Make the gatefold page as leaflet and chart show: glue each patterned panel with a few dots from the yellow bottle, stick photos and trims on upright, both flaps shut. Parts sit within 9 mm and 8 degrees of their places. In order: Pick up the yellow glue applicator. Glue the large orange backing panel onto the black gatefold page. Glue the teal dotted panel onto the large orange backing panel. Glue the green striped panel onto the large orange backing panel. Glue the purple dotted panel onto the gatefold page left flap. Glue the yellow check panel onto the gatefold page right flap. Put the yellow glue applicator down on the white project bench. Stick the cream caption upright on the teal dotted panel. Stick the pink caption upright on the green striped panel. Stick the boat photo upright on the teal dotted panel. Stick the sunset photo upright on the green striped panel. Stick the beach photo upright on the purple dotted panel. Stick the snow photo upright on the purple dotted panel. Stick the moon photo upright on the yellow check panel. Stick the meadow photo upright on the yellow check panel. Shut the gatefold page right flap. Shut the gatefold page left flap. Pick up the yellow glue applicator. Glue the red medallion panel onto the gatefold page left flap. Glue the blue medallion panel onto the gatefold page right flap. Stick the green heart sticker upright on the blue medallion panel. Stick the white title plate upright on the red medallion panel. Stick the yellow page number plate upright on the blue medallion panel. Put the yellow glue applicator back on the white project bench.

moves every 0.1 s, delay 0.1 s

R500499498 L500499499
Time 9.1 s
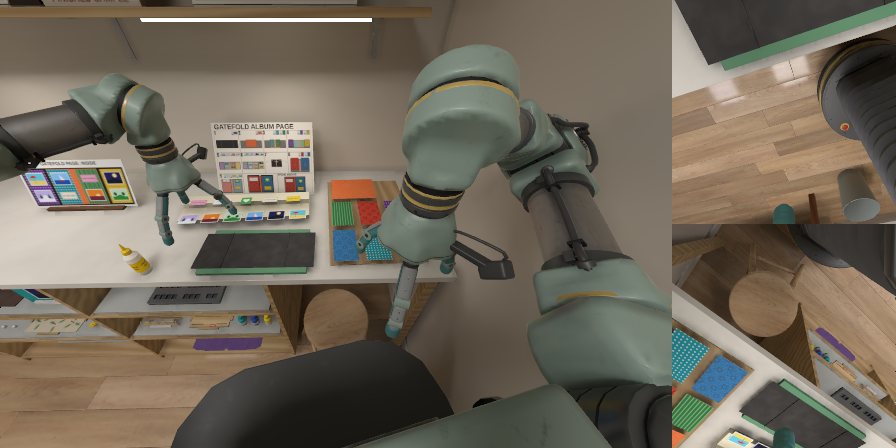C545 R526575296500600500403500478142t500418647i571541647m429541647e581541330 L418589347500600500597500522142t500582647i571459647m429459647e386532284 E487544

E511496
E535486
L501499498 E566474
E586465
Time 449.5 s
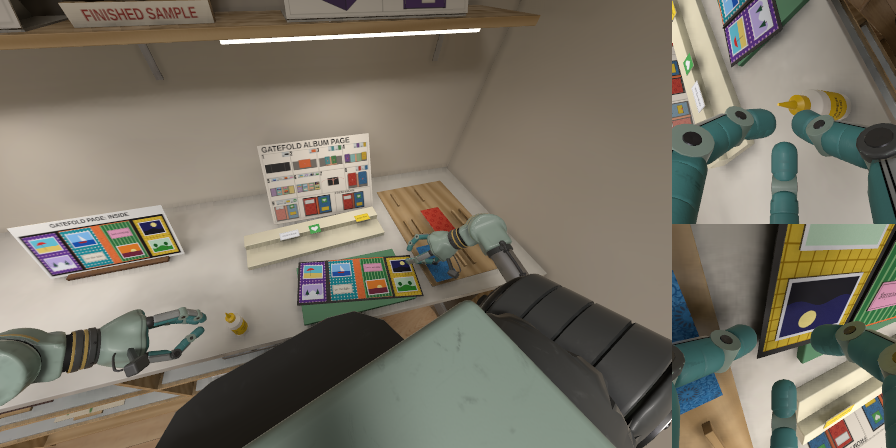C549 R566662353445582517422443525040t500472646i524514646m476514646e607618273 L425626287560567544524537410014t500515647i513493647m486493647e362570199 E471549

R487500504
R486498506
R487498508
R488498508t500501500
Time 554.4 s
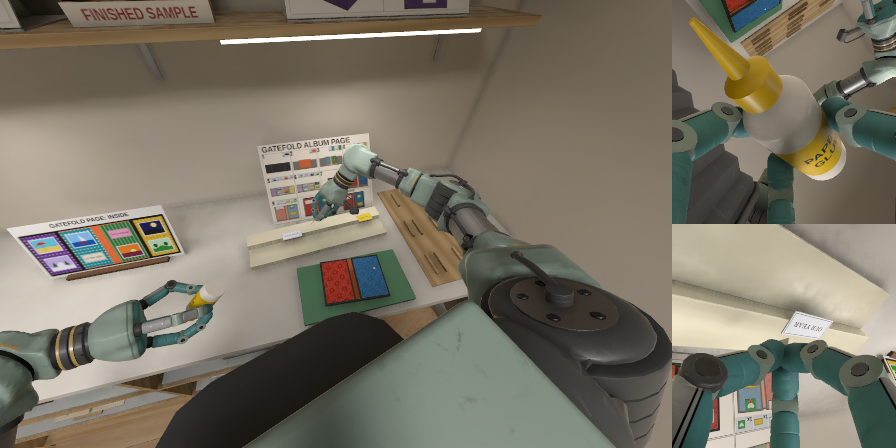C549 R486641379449585484419447475000t500493647i504503645m492505645e567587340 L438607289581534548452488587035t500534646i518489644m483487644e393622200 E471549

hold
R506488494499500497500t500507497i494497497m506494497
R512478488498500493500t500511494i489494493m510492493
R524476476497499484500t500512493i488493492m512491492
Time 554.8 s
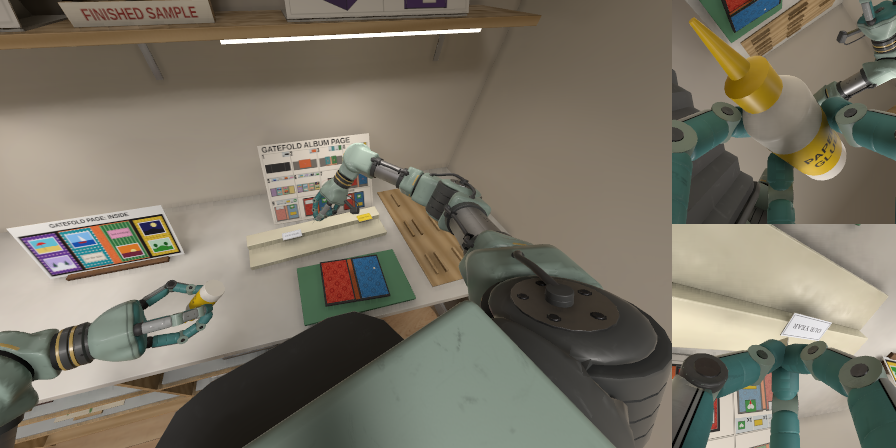C549 R488638378452586483417449475000t500494647i503504645m493505645e569585340 L438607289581534548452488587035t500534646i518489644m483487644e394622199 E471549

R535484463495499475500t500514492i486492490m513490490
R544493455494499469500t500515491i485491489m515489489
R547500453493499467500t500517490i483490487m517488487
R548505452493499466500
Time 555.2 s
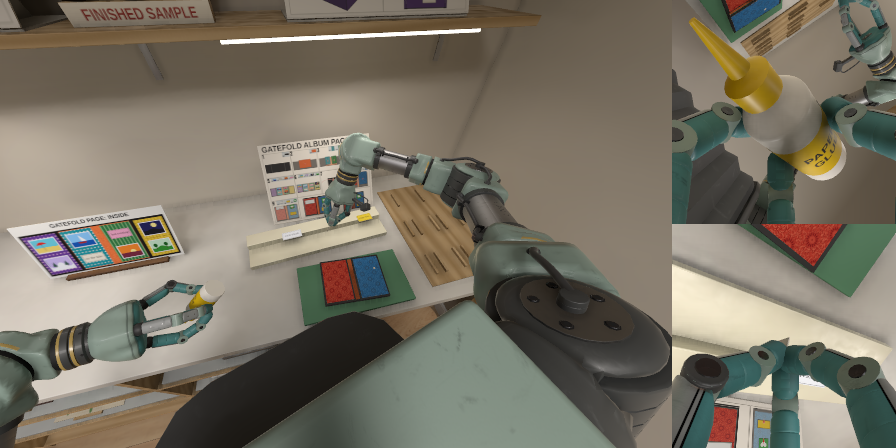C549 R503634363484596477405478477000t500495646i502503644m494505644e574575342 L438607289581534548452488587035t500534646i518489644m483487644e393622200 E471549

R546508453493499467500t500516490
R543512457494500469500
R538517462495500474500i484491488
R527521472497500482500
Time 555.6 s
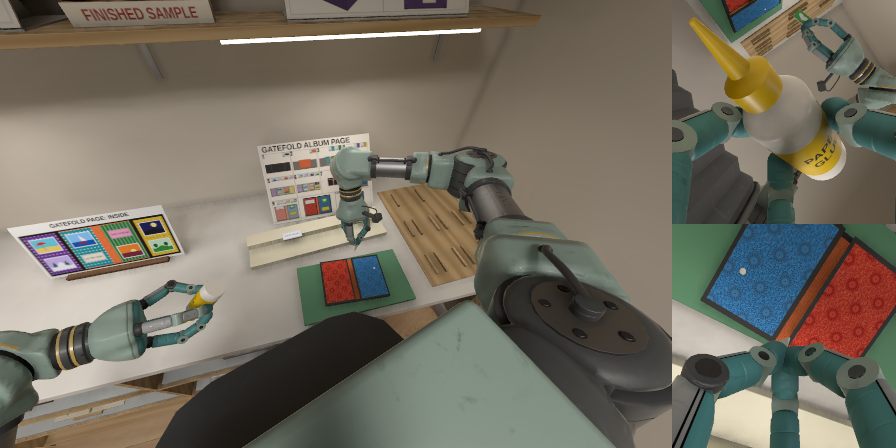C549 R520639348521593470404514477000t500495646i501503644m493505644e573570343 L438607289581534548452488587035t500534646i518489644m483487644e393622200 E471549

R516522483498499491500t500513492i487492491m514489489
R507515492t500511494i490494494m511491492
hold
R500500499500500500500i490494493
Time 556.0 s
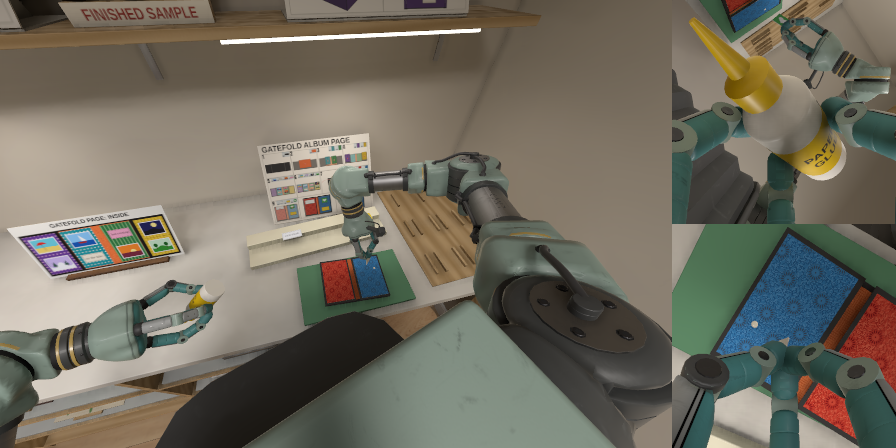C549 R524645343528591469405521476000t500495646i501503645m493504645e573573343 L438607289580534548452488587035t500534646i518489644m483487644e393622200 E471549

hold
hold
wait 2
R500499500
hold
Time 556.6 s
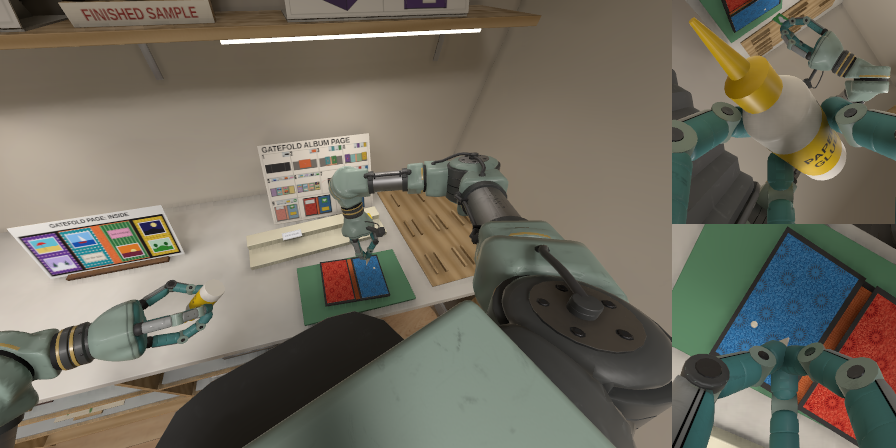C549 R524645343528591469405521476000t500495646i501503644m493504645e573573343 L438607289580534548452488587035t500534646i518489644m483487644e393622200 E471549

hold
hold
R500506499t499510494i492495494m510492493
R501512499t499508496i494497496m507493495
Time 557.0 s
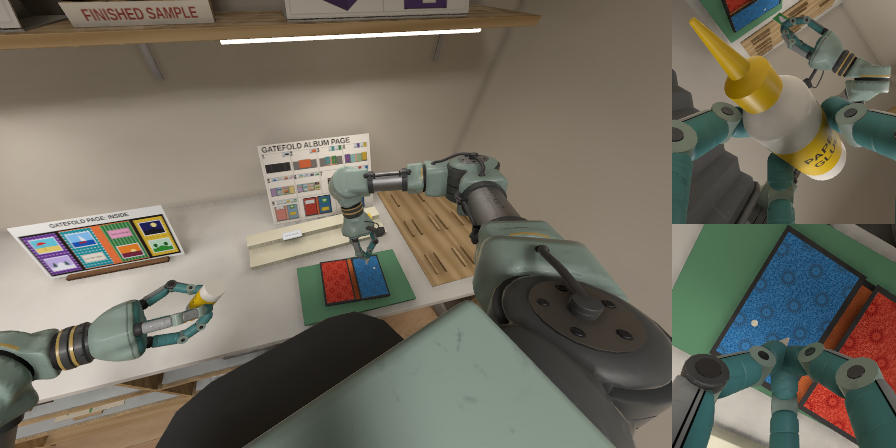C549 R524646344528591469405521476000t500495646i501503644m493504645e572573343 L438607289580534548452488587035t500534646i518489644m483487644e393622200 E471549

R501517499t499507497i496498498m506494496
R501516500t499505498i498498499m504496498
R499511499t500502499i499499499m502499499
R498505499t500500499i500500499m500500499
